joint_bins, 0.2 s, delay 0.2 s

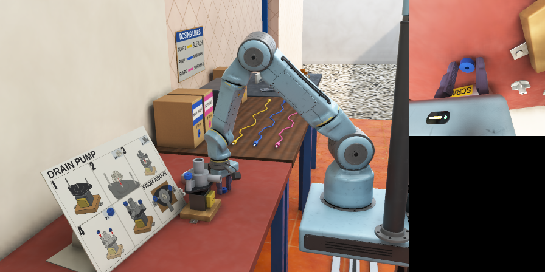R joints -16 38 -18 124 25 25 -9, 475 13 15, 1 0 -100, 41 91 0, 36. Torso joints 545. Base. Camera 51 1283 643, 33 -89 -30, -94 -33 -5

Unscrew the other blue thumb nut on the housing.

96 116 89 123 120 162 186 128 128 128 128 128
